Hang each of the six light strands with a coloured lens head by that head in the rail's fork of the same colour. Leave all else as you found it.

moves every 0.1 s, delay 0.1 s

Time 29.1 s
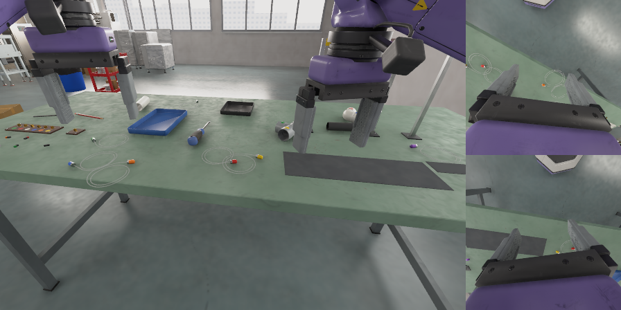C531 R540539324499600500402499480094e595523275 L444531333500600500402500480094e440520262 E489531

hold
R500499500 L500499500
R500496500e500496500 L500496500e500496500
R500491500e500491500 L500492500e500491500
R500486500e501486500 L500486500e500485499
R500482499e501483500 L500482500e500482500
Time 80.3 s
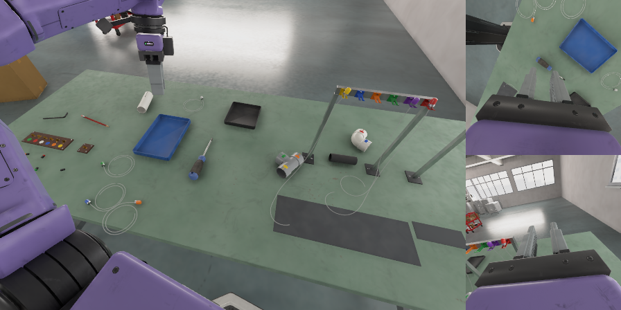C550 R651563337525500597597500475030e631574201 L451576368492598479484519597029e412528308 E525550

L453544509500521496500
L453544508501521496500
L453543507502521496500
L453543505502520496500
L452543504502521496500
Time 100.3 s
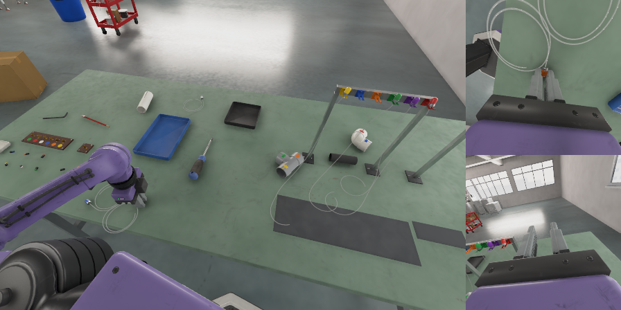C550 R651562337525500597597500475030e631574201 L427651328500600500500500600011e377590261 E525550

L500497500
L500490500
L500478500
L500466500
L500460500
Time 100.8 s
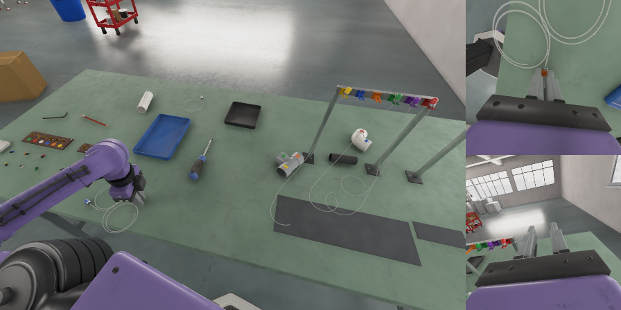C550 R651562337525500597597499475030e632574201 L427646327500600501500499600010e377589260 E525550

L500461500
L500471500
L500485500
hold
hold
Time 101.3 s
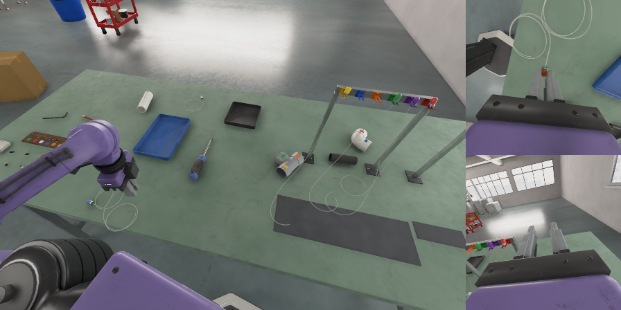C550 R651562337525500597597500475030e631574201 L427632327500600500500500600010e376586261 E525550

hold
hold
hold
hold
hold
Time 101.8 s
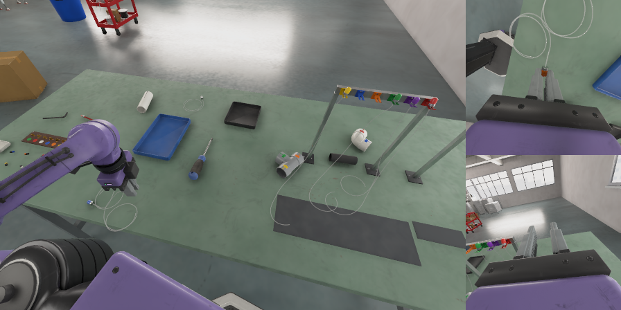C550 R651562337525500597597500475030e631574201 L427632328500600500500500600010e376586262 E525550

hold
hold
hold
hold
hold
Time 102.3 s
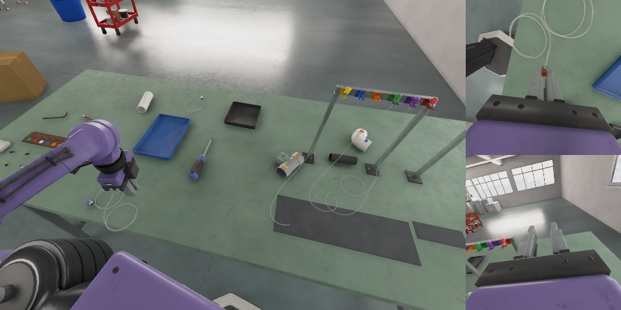C550 R651562337525500597597500475030e631574201 L427632328500600500500500600010e376586262 E525550

hold
hold
hold
L503485500498498498500
L506468499497497496500
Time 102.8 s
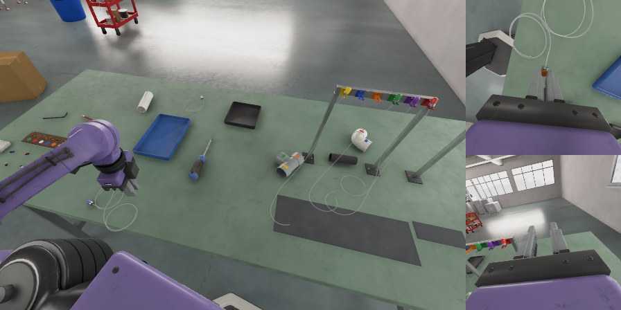C550 R651562337525500597597500475030e631574201 L427632327500600500500500600010e376586262 E525550

L510451497495496493500
L513443496494495492500
L517438495494494491500
L521438495494493492500
L525438494494493492500
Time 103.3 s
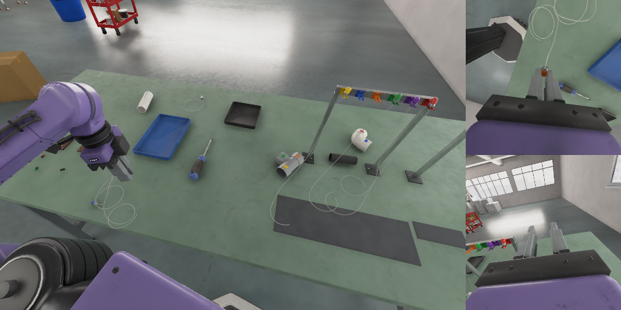C550 R651562337525500597597500475030e631574201 L433608326512599494492507599010e375579267 E525550

L528439494494493492500
L531441493495493491500
L534443492495492491500
L537444492496491491500
L539446491496491492500
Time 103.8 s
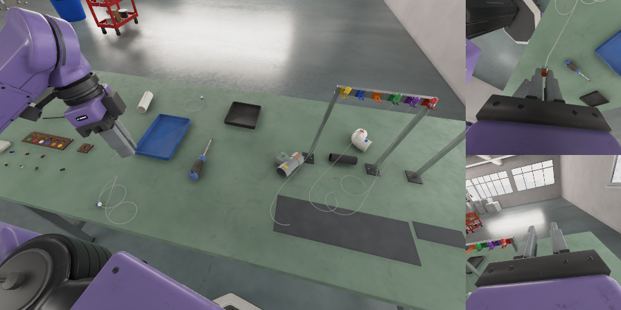C550 R651562337525500597597500475030e631574201 L447580323525596489481516597010e377570280 E525550

L542448491497491492500
L545450491497491492500
L548452490498490491500e528482542
L551455490498490492500e529478538
L553458489500489492500e532474534
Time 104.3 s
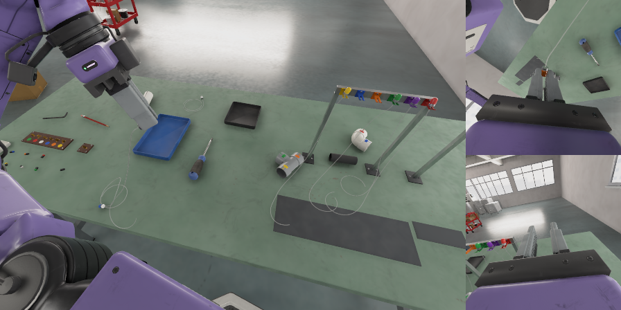C550 R651563337525500597597500475030e631574201 L467557319538592490469523592010e387565301 E525550

L555461490500489492500e535475532
L557464490501488491500e537476529
L559468490502488491500e540475526
L560472490503488492500e542475523
L562475491504488492500e544474519
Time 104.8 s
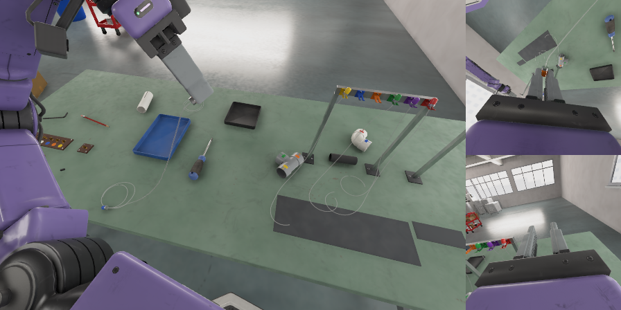C550 R651563337525500597597500475030e631574201 L493540315549587499456526586010e404553316 E525550

L564479492505487491500e545475515
L565482493506487491500e546476511
L566487496508486491500e547478508
L566491498509486491500e548480505
L567497501510486490500e547483503
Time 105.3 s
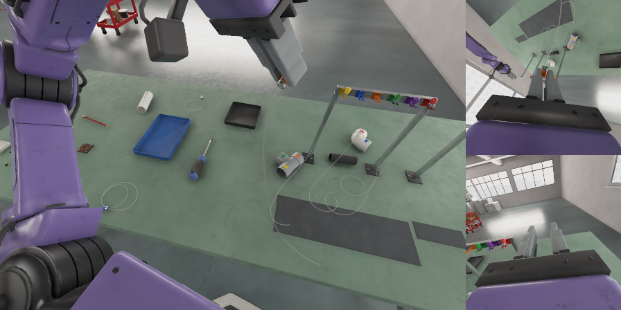C550 R651562337525500597597500475030e631574201 L523532312557580518442524578010e426540323 E525550

L566502504512487490500e547487501
L565507510513487490500e546492500
L563512514515487490500e545496499
L561517520516488490500e543502500
L557521524517489490500e541507501
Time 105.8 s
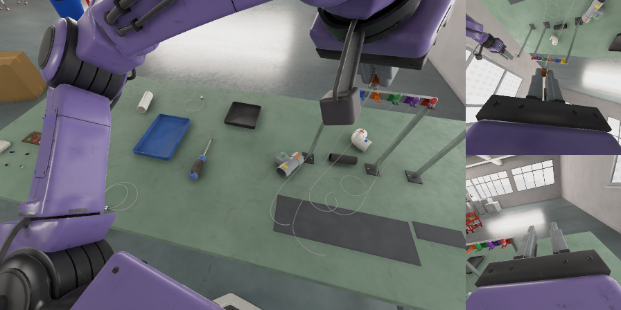C550 R651562337525500597597500475030e631574201 L553534316561565545429519568010e448534323 E525550

L553525529518490490500e537513502
L549527533518491490500e534516502
L544530537519492491500e530520503
L539532539519493491500e527523503
L535535540520494491500e523526504
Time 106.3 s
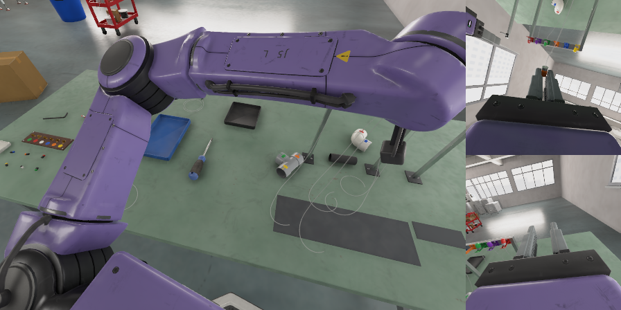C550 R651563337525500597597500475030e631574201 L576547331560541569421512561010e466539324 E525550

L531537541520495492500e520527504
L527539542520496492500e518527503
L522540541519497493500e516527502
L516536536517499494500e513525502
L511529527514499496500
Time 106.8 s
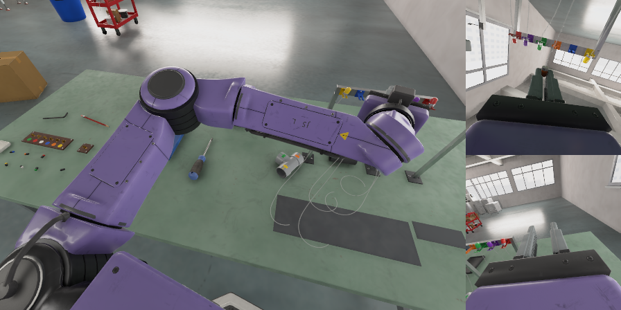C550 R651562337525500597597500475030e631574201 L589564350557510581418504557010e476551325 E525550

L506518515509500497500
L502509506
hold
hold
hold
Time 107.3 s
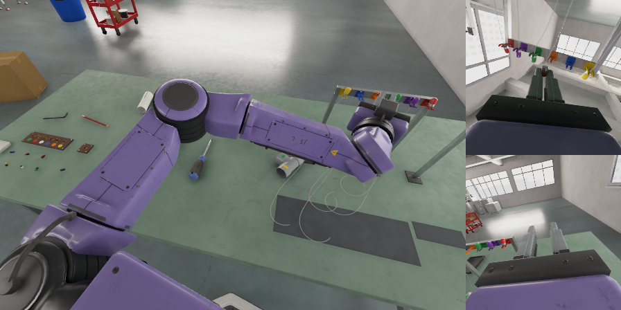C550 R651563337525500597597500475030e631574201 L592570355557500582418501557010e479557325 E525550

hold
hold
L501499503
L502498506501500501500
L503498509
L502499509
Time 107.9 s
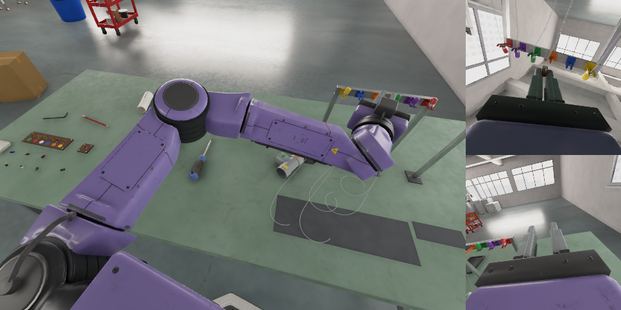C550 R651563337525500597597500475030e631574201 L592570357557500582418500557010e479557325 E525550

L502499510
L502500510
L502500509
L502501509
L502502507
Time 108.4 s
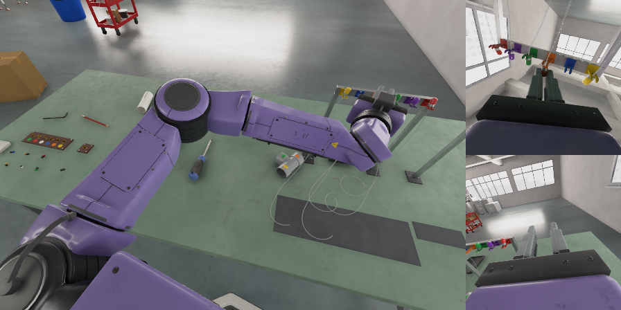C550 R651563337525500597597500475030e631574201 L593570361557500582418499557010e479556325 E525550

L501503506
hold
L500501501
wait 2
L500501500
L500502500500500500511
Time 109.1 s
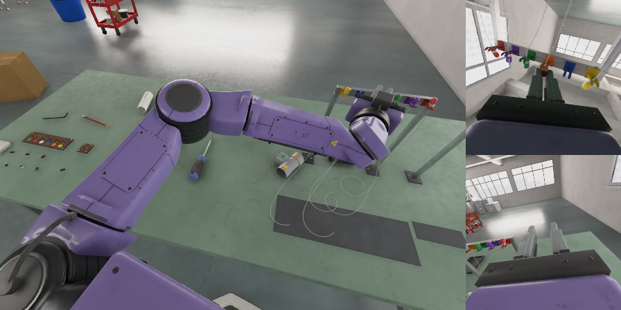C550 R651563337525500597597500475030e631574201 L594571363557500582418499557010e480557324 E525550

hold
hold
hold
hold
hold
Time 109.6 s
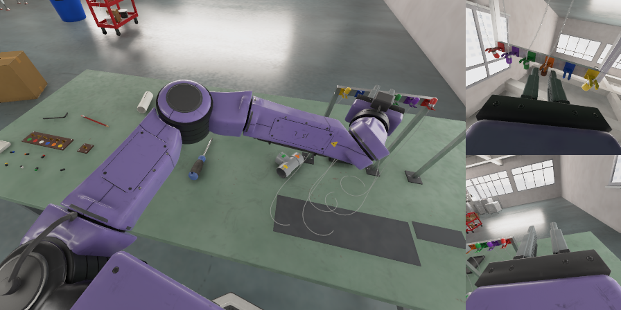C550 R651563337525500597597500475030e631574201 L594571363557500582418499557021e480557324 E525550

hold
hold
hold
hold
hold
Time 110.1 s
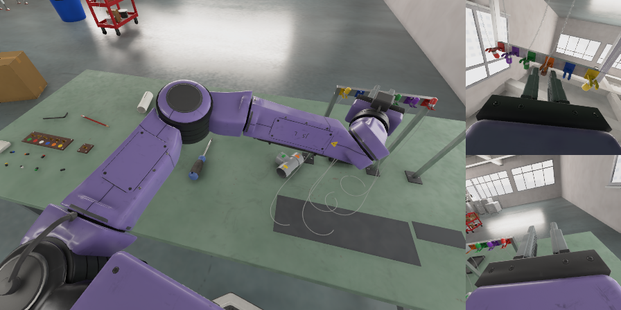C550 R651563337525500597597500475030e631574201 L594571363557500582418499557021e480557324 E525550

hold
hold
hold
hold
L496499495
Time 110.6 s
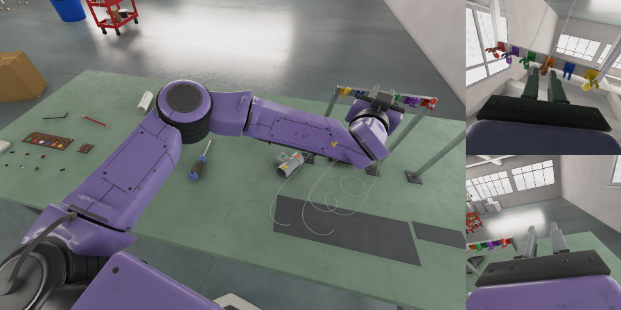C550 R651563337525500597597500475030e631574201 L594571363557500582418499557021e480557324 E525550

L491498489
L485497478
L478497474499499500500
L466503483494497501500e474501511
L454510498487495503500e466502513
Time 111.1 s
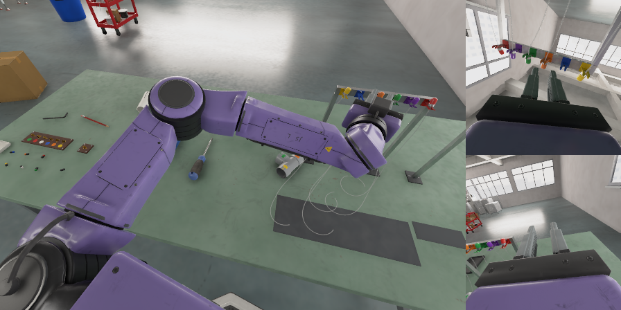C550 R651563337525500597597500475030e631574201 L589571357557500582418499557021e476556326 E525550

L445517509483492504500e458503514
L441519512481491504500e457502511
L440520510480490503500e457503509
L439521509480489503500e457503506
L439521507481488502500e457504504
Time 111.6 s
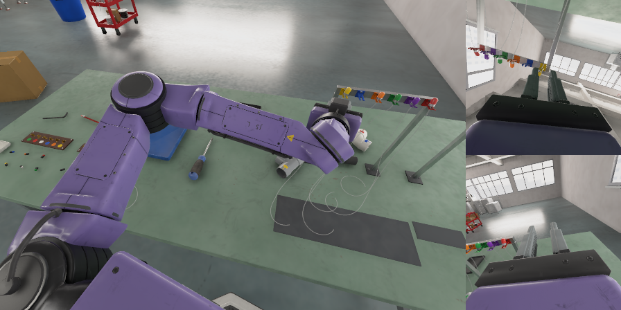C550 R651562337525500597597499475030e631574201 L565577358547524585412509547021e457557331 E525550

L438523507482487502500e459504501
L438523506482486501500e458504499
L438524506482485500500e459503496
L438523504483484499500e458504494
L438523502483484499500e458506492
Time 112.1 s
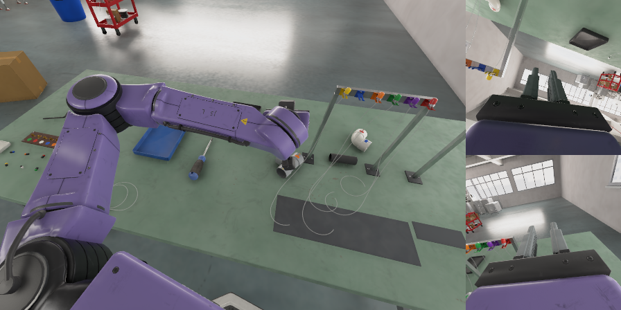C550 R651563337525500597597500475030e631574201 L536588361530549582405518524021e437559332 E525550

L438524501484484498500
L438525500484483498500
L438525499485483498500
L439524498485482497500
L439525497486482497500e457511477
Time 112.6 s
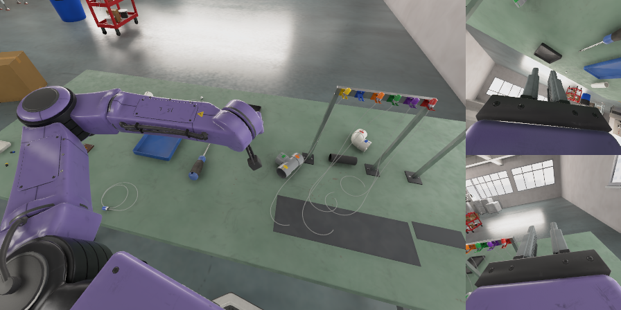C550 R651563337525500597597499475030e631574201 L507599361513568572403524495021e416562326 E525550

L439524495487482496500e459515474
Re500502502 L439525494487482496500
L439524493487481496500
L439525491488481496500
L440524489488481495500
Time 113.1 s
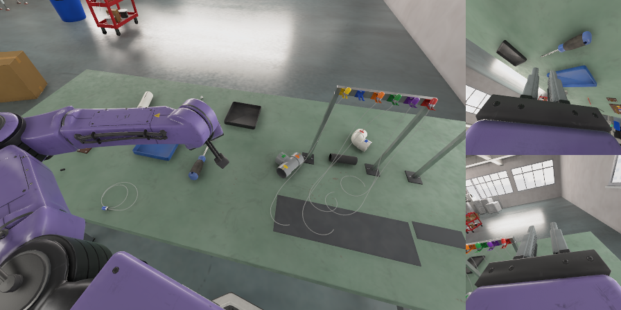C550 R651562337525500597597499475030e632574201 L479610359499581558411526463021e397567313 E525550

L441524487488481495500
L441524486488481495500
L441523484489481495500
L441523483489481495500
L442522480489481495500
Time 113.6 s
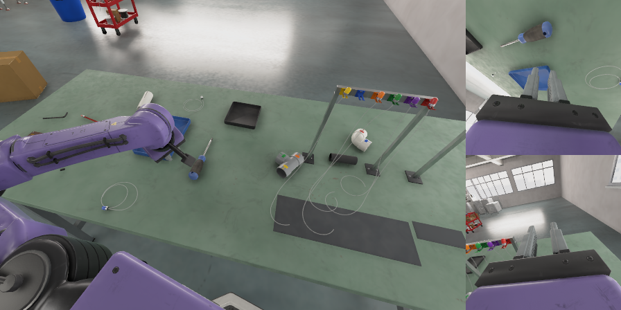C550 R651562337525500597597499475030e631574201 L452621353492591541429523434021e381573292 E525550

L443520478489482494500
L443519476489482494500
L444518474489482494500
L445517472489482494500
L447516469489482494500
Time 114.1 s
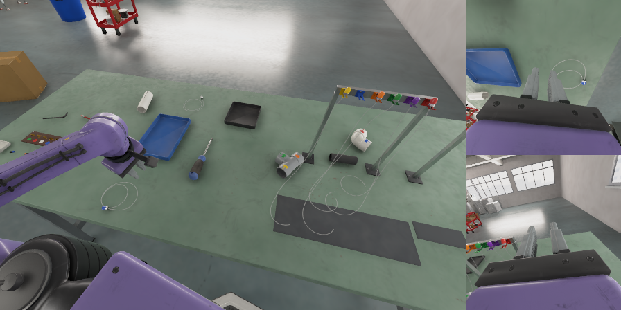C550 R651562337525500597597500475030e631574201 L425630342492597522454516413021e375577266 E525550

L448513466489483494500
L451511465489484495500
L459507468490487496500
L470505475492490497500
L483502486
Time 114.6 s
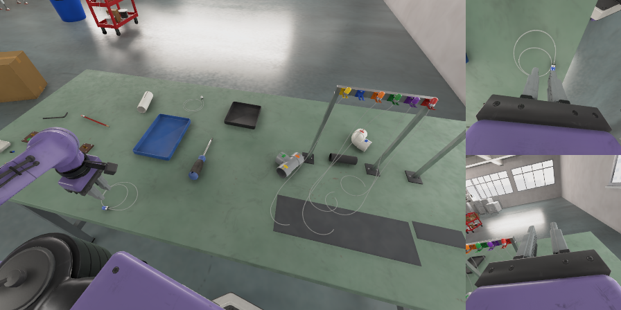C550 R651562337525500597597500475030e632574201 L402636327498600504479503402021e377578245 E525550

L493501494498498499500
hold
hold
hold
L500508501
L501516501
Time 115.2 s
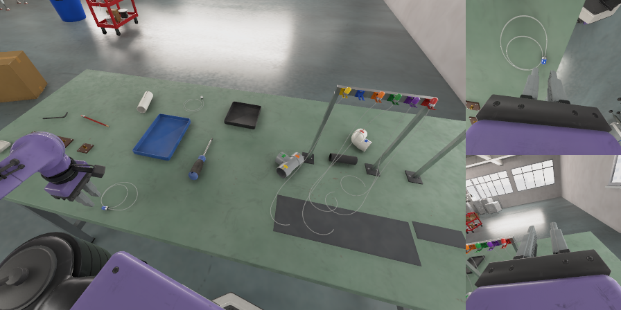C550 R651562337525500597597500475030e631574201 L397637323500600500484500401021e377577242 E525550

L501522501
L501523501e500508501
L501522500e501510501
L500519500
L500514500
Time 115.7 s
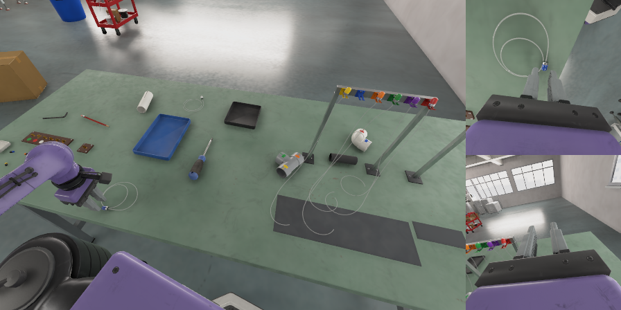C550 R651562337525500597597499475030e631574201 L398646323500600499484499401021e377580243 E525550

L500511500
hold
hold
hold
L500500500500500500478
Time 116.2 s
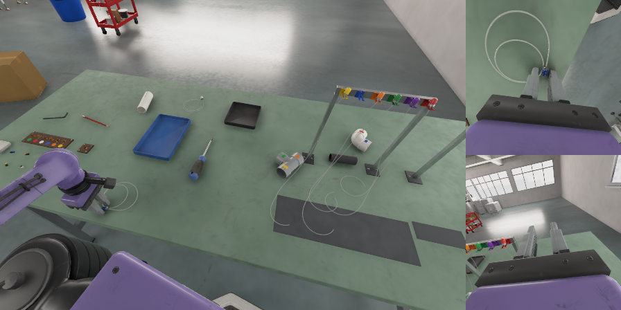C550 R651563337525500597597500475030e631575201 L398651323500600500484500401021e377581243 E525550

hold
hold
hold
L500499500
L500493500
L500484500
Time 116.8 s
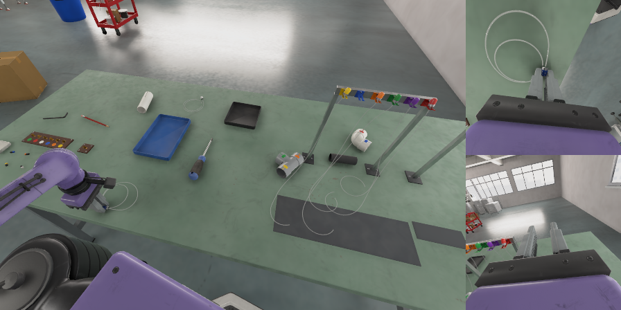C550 R651563337525500597597500475030e631575201 L398651323500600500484500401010e377581243 E525550

L500471499
L500462499e500491497
L500460500
L500465500
L500479500
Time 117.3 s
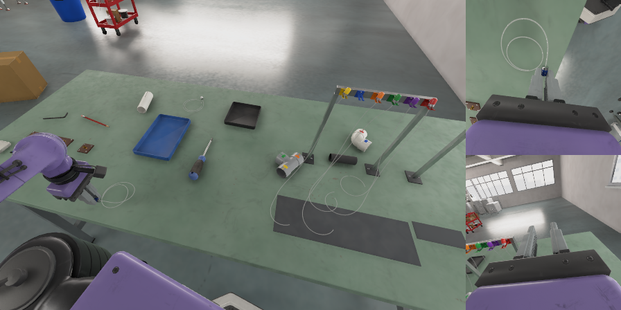C550 R651563337525500597597500475030e631575201 L398636323500600500484500401010e377578242 E525550

L500491500
hold
hold
hold
L506488501503502498500
L512474502505505496500
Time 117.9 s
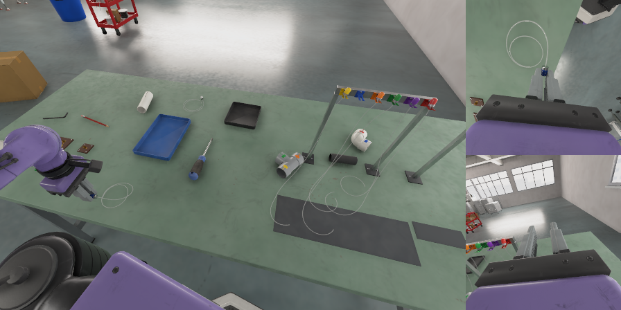C550 R651563337525500597597499475030e631575201 L398632323500600500484500401010e377576242 E525550

L520458502508508493500e503504492
L526449502510510491500
L531443503512511489500
L533442503512511489500
L535442503513512489500e499504502
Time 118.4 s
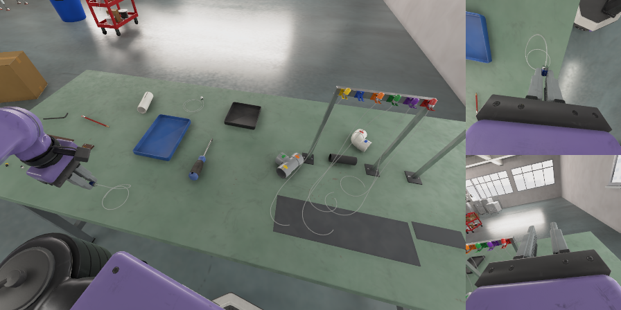C550 R651563337525500597597500475030e631575201 L407614324511599513473515405010e378577239 E525550

L536443502513512490500e498504508
L538444501514512490500e497505511
L539444500514511491500e496502516
L541446500514511491500e495501522
L543446500515511491500e494502525
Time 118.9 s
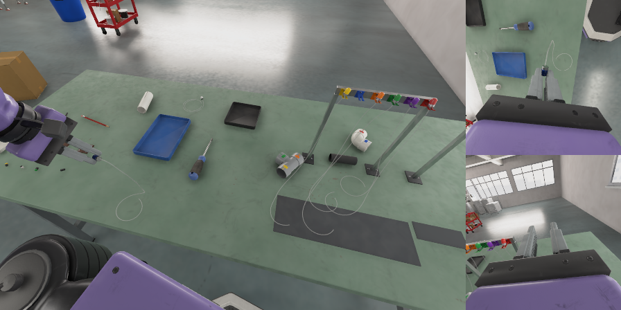C550 R651563337525500597597499475030e631575201 L424587325529591529460540417010e377577242 E525550

L545448500515511491500e494500530
L546448499516511492500e495497535
L548450498516510492500e497493540
L549452497517510493500e499495548
L551454497517510493500e503496559
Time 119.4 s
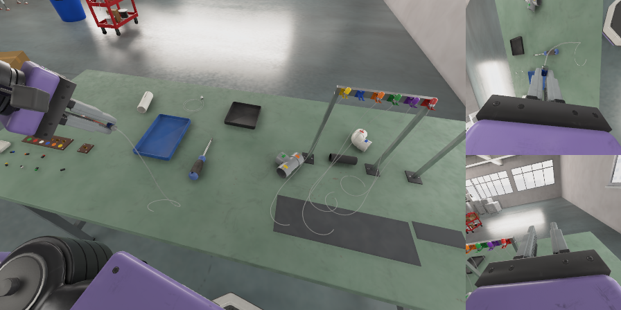C550 R651562337525500597597499475030e631575201 L444562325546577544454563437010e375576257 E525550

L553455497518509494500e509494568
L555457498518509494500e513484567
L557460497519508495500e518476560
L559463497519508496500
L560466496520507497500
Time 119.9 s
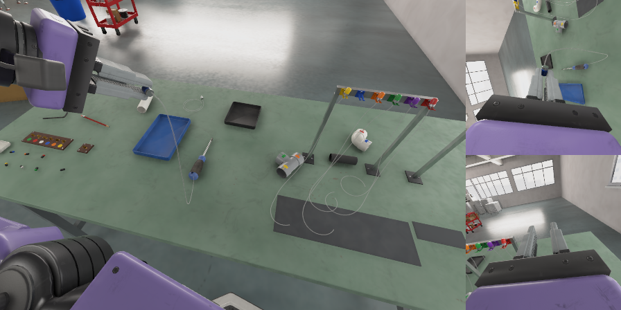C550 R651563337525500597597499475030e632574201 L469542324558559555453580464010e379570286 E525550

L561469496521506498500
L563473497521505499500
L564478498521505500500e540462537
L565483499522504501500
L565488500522503502500
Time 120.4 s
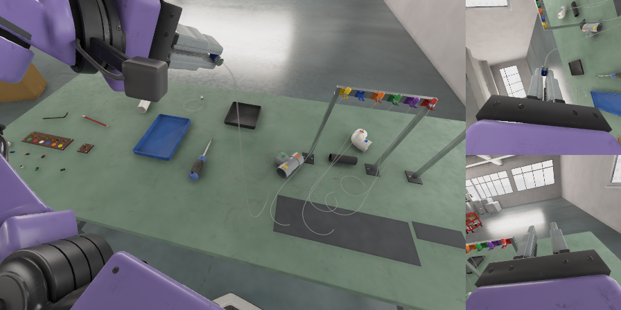C550 R651563337525500597597499475030e632575201 L497529323564539565451587495010e394553307 E525550

L566493501522503503500
L565499503522502505500e559475526
L565504506522501506500e562481523
L563511509522499508500e564487521
L561515512521498509500e564495518
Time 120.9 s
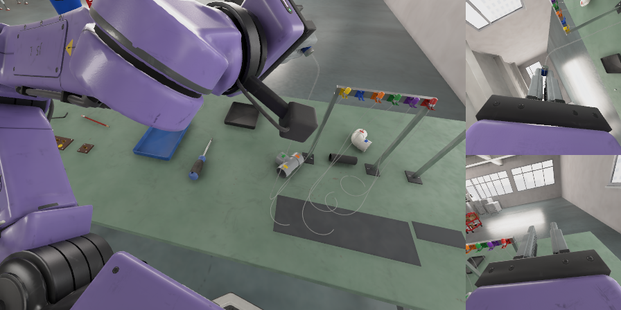C550 R651562337525500597597500475030e631575201 L527526324565520574445579526010e420539320 E525550

L558520514520498511500e561501514
L556524517519497512500
L553528520519497513500
L550531523518496514500
L546534526517496515500
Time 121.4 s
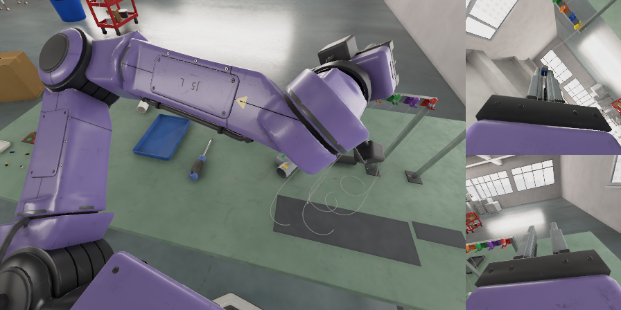C550 R651563337525500597597500475030e631575201 L554536331559507581431557545010e447538325 E525550

L542537529516496516500e541511499
L538541532515496517500
L534544534513495517500
L530546535512495517500
L525546534511496517500e531509493
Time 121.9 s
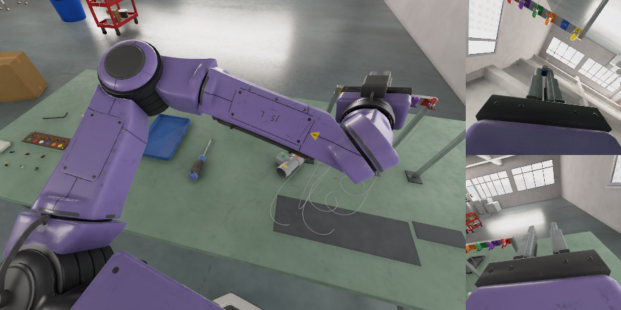C550 R651562337525500597597500475030e631574201 L573553345551501586417525550010e466542325 E525550

L518540529509497515500
L512531522507497511500
L506518512504498507500
L502508505
hold
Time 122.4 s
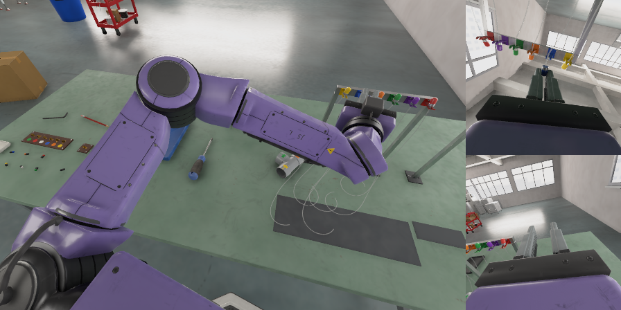C550 R651562337525500597597500475030e631574201 L582569357546500589411501546010e477546322 E525550

hold
hold
L500500500
hold
hold
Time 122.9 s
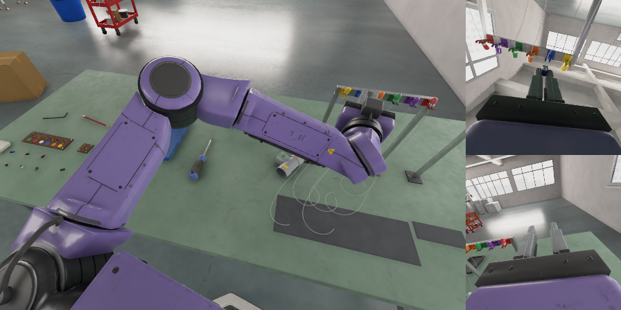C550 R651562337525500597597500475030e631574201 L582570358546500589411500546010e477546322 E525550

hold
hold
hold
hold
hold
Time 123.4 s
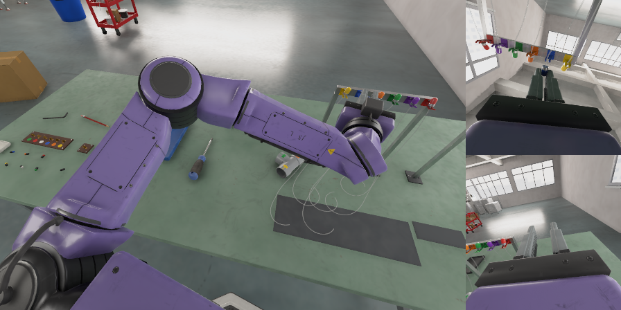C550 R651562337525500597597500475030e631574201 L582570358546500589411500546010e477546322 E525550

hold
hold
L500500502
L501500505
L502500508
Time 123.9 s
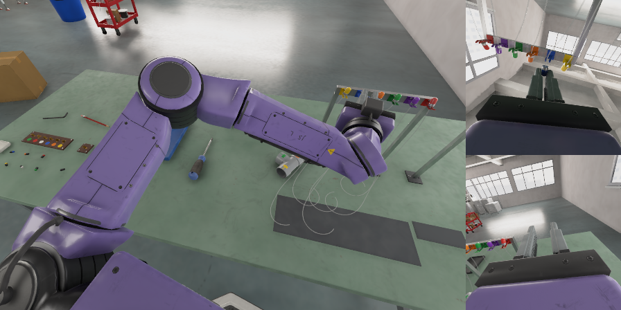C550 R651562337525500597597500475030e631574201 L582570358546500589411500546010e477546322 E525550

L503499510
L503499510
L502500510
L502501509
L502501509
